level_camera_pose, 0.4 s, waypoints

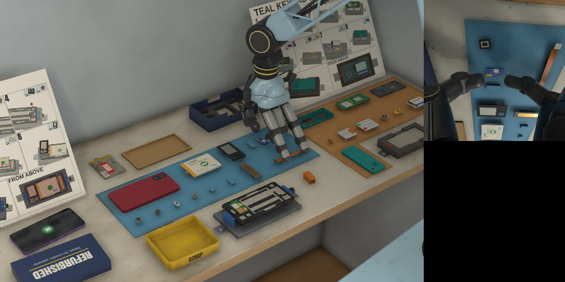R 144 997 1505, 0 100 -1, 59 -1 -80, 30, tips 0 -28 158, 30 125 157, 0 26 161, -30 125 157. Camera 1872, 1 56 83, 100 -1 0
R536749626500600499559499420030t500500500i500500500m500500500r500500500

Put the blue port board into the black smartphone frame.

R536753626500600500559500419030t500500501
